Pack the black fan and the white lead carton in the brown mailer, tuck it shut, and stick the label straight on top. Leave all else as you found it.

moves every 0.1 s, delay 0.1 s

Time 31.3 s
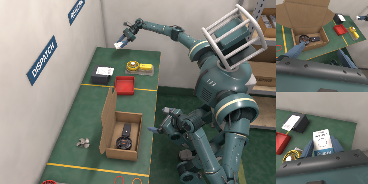C546 R468751615428561469460500592055e571714588 L521720415443561555562488577110e585736337

B500539476
B500539476
B501538477
B501537478
B500536478
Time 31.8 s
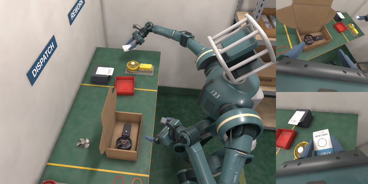C546 R484751606425561475469500595055e584714571 L519720403448561560569488571110e575736319

B500534479
B500532480
B500530482
B500527483
B500525485
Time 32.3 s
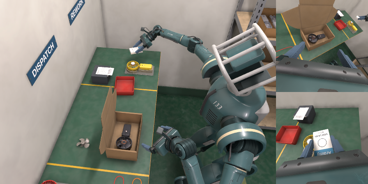C546 R496751598423561481476500597055e594714556 L516720392453561564574488566110e566736305

B500522486
B500518489
B500515490
B500512493
B500509495
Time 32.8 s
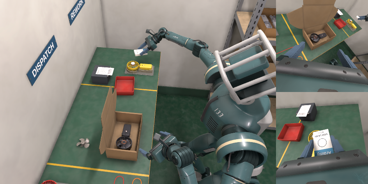C546 R504751593423562484480500598055e598714547 L514720387456561566577488563110e561736298

B500505497
hold
hold
hold
hold
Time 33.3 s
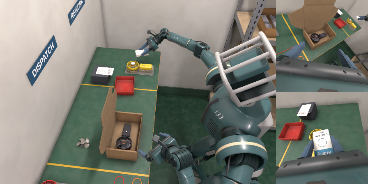C546 R505751592423562485481500598055e599714546 L513720386456561566578488562110e560736297

R500499494
R500499486500499500500
R500499475500497500500
R499499464499495501500
R498498454499494501500
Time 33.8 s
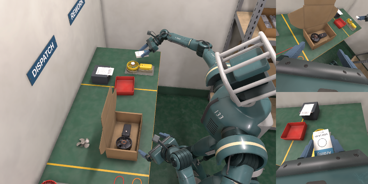C546 R505751584423561483478500598055e607711547 L513720386456561566578488562110e560736297

R498498447499494500500
R499498443499494500500
R499498443499494501500
R498498444499493501500
R498498444499493501500
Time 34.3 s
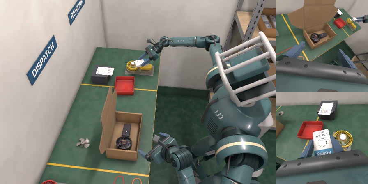C546 R503750555425560474468501595055e615700548 L513720386456561566578488562110e560736297

R498497444499494501500
R498497444499494500500
R498497445499493500500
R498498445499493501500
R498498445500494501500
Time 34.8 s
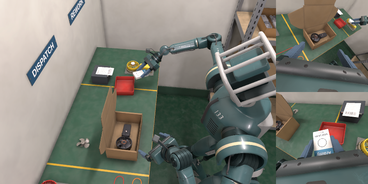C546 R502749528428559465458502591055e615700548 L513720386456561566578488562110e560736297

R498498444500494500500
R498497444499494501500
R498498445499494501500
R498498445499493500500
R498497444499493500500e475529494
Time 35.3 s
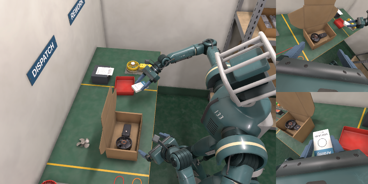C546 R501747495432558455446502584055e606714547 L513720386456561566578488562110e560736297

R498498444499494501500
R498498444499494501500
R497498445499492501500
R495499446499491501500
R490500447499487501500
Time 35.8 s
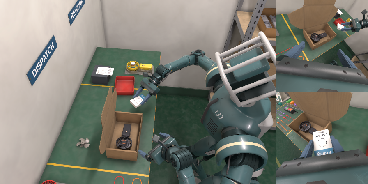C546 R499746465437556446436502576055e589730539 L513720386456561566577488562110e560736297

R485502447498483501500
R481504449498479502500
R478505451497476503500
R476505452497475503500
R476505453497475502500
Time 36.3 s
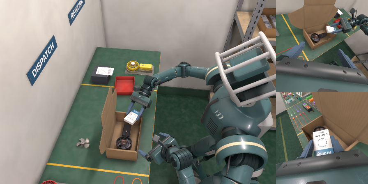C546 R490748440457553427415502552055e570738526 L513720386456561566577488562110e560736297

R479505458498477502500
R482504465498481503500
R487503475498486502500
R492502485499492501500
R496501494500497501500
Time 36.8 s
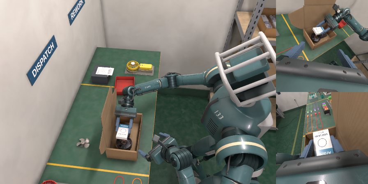C546 R479750418488548413401501514055e549739501 L513720386456561566577488562110e560736297

hold
R500500501
hold
hold
R501504500
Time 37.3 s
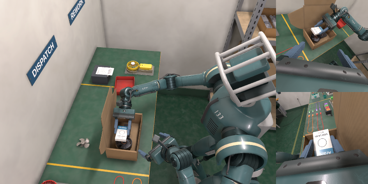C546 R478750417488548413401500513055e549739501 L513720386456561566578488562110e560736297

R503509499
R504516498
R504521498
R503524499
R502523500
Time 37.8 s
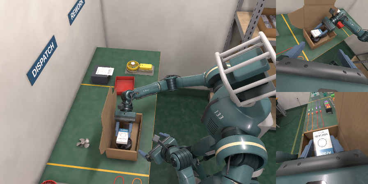C546 R480757416488548413401500513055e551742501 L513720386456561566578488562110e560736297

R501518500
R500511499
R500506499
R500504500500500500518
hold
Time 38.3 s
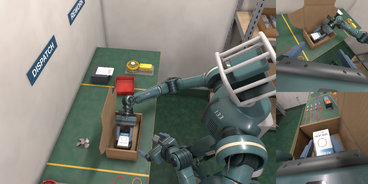C546 R480765416488548413401500513055e553745499 L513720386456561566578488562110e560736297

hold
hold
hold
hold
hold
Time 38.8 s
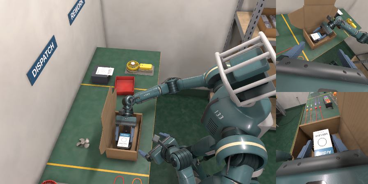C546 R480766416488548413401500513073e553745499 L513720386456561566578488562110e560736297

hold
hold
hold
R500494501 L494500500500502500460
R501487502 L487499500499505500460
R503477506 L476498500498509501460
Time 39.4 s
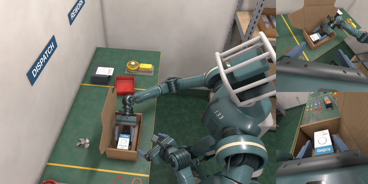C546 R481763417488548413401500513073e553744500 L511720386459561568580488559097e559736298

R506468512500500500460 L466498499497512502460
R510462520500500500460 L457498498496515501460
R514458525500500500460 L451497498495518501460
R516458528 L448498499495519502461
R517458530 L448500499495520502500
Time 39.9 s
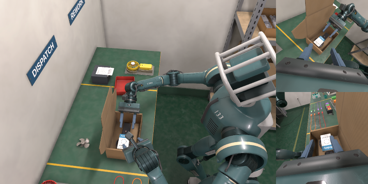C546 R487743427488548413401499514043e555737512 L487719385478566572594494534052e543732309

R517459530 L451503499495520502500
R516460528500500499500 L453506500494521503500
R514465526 L459508500495519503500
R511470525501499500500 L465509500495517502500
R506473526502499500500 L470509500496515502500
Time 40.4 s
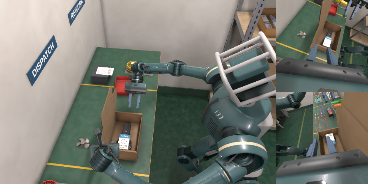C546 R495723442488549414401500514030e560729523 L464722386503572570600499497031e526717328

R497480529504500499500 L476507501497511502500
R486488534506500499500 L483506500497508501500
R474498537509499499500 L491503500
R466505538511499499500
R462509538512499499500 L499501499
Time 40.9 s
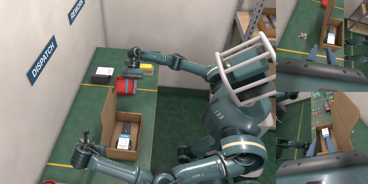C546 R486718461490560420401500513030e556719523 L456724386511574566599500484031e521707339

R461510538512499499500 L500501499500500500500
R465510534512499499500
R471509528510500499500
R480506519507500499500
R488504512505500500500
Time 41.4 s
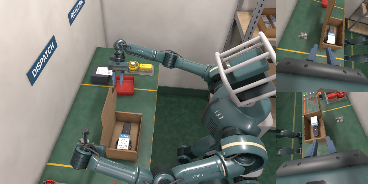C546 R470722478493573432401501511030e545706512 L456724386511574566599500484031e521707339

R494502505
hold
hold
R500503497 L500502502
R500506495 L501506505
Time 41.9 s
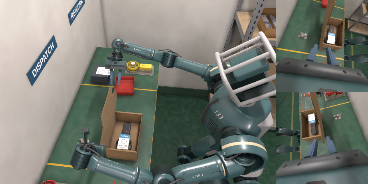C546 R468723479492575434401500511030e544705511 L456724386510574566599500484031e521707339

R499511491 L501511509500499501500
R498515488500501500496 L502514512500499501496
R498518485 L502516514
R499518485500501501496 L502516515500499500496
R499515487 L502514512
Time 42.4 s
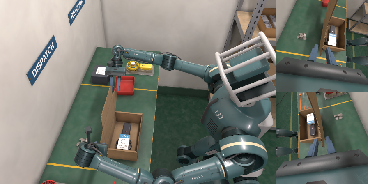C546 R468731472491575434401499512021e544710511 L457731393509574566599501486024e522714339

R499511491 L501511508500500500497
R499508493 L501506506
R499505496 L500504504
L500501501
hold
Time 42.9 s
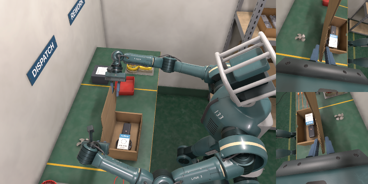C546 R467734469491575434401499512021e544713510 L458735395509574566599501486021e522716340

R500500500500500500496 L500500499500500500496
L500500500
R500500500500500500496 L500500500500500500496
hold
R500500500500500500496 L500500500500500500497
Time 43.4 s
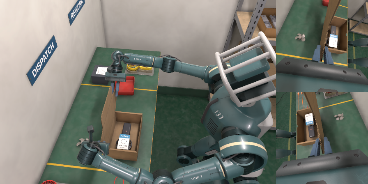C546 R467734469491575434401499512013e544713510 L458735395509574566599501486013e522716340

hold
R500500500500500500497 L500500500500500500497
hold
R500500500500500500497 L500500500500500500497
hold
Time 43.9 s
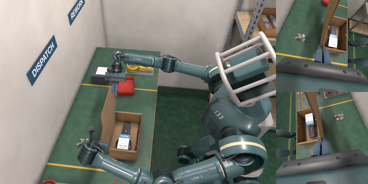C546 R467734469491575434401499512002e544713510 L458735395509574566599501486003e522716340

hold
R500500500500500500506 L500500500500499500506
hold
hold
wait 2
R501500500500502500500 L500500500500498501500
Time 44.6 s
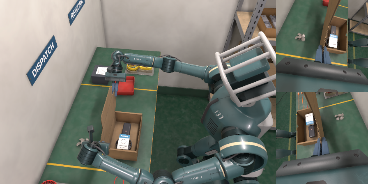C546 R467734469491575434401499512002e544713510 L458735395509574566599501486003e522716340

R502500500500505500500 L501500500500494501500
R504500500500511500500 L503500500500489500500e508517487
R505500499500516500500 L505500500500485500500
R507500498500520500500 L507500500500480500500
R508500497500522500500 L508500501500477500500
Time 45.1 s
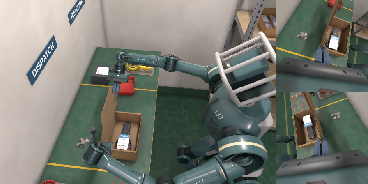C546 R469734469479575437405499531002e552717519 L459735395496574567600501505003e527725332

R508500496500524500500 L509499501500476500500
R507500496500524500500 L509499502500476500500
R507500495500524500500 L508500503500476500500e511513490
R507501495500524500500 L507500504500476500500
R506501494500525500500 L507500505500476499500
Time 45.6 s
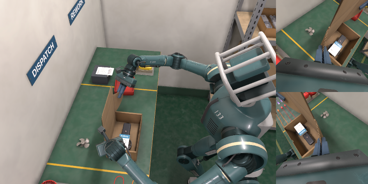C546 R473734466453574452427498569002e561719528 L464735396467574558588502548003e534733323

R505501493500525500500 L507500505500476499500
R505500493500524499500 L506501506500476499500
R504500493500524499500 L505501506500476499500
R503500492500524500500 L505500507500477499500
R502500492500524500500 L505500507500477499500
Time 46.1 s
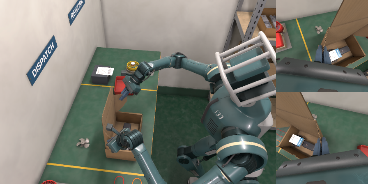C546 R476735463437574478465499594002e558719525 L467735399445574538558502581003e533735326

R502500492499524500500 L504500508500476499500
R502501492499524500500 L504501508501476499500
R502502492499521500500 L505502508501479500500e490490514
R504503492499519500500 L506503507501482500500e489482507
R508506493499514500500 L510505505501487500500e493485501
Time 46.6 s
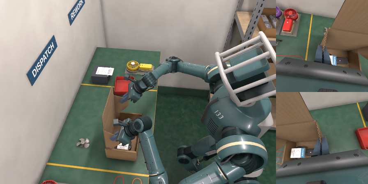C546 R477735459432573505508500600002e550720515 L470735403433573512519501598003e528731335

R512509494499508500500 L513509503501492500500e498493496
R516513496499503500500 L516513501501497501500e502496489
R518517496499500501500 L518516499501500501500e504497484
R517520497500498501500 L518519499501502501500e505496483
R516522497500498501500 L516521499501502501500e506498484
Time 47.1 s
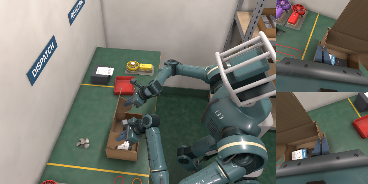C546 R484739457429570512519502598003e552725516 L477740403429570507508498600003e529728329

R514523497500498500500 L514522499500503501500e507503487
R513524498500498500500 L513523499
R510523498501498500500 L510522500500502500500
R507520498501498500500 L507519500500502501500
R505517499 L505515500
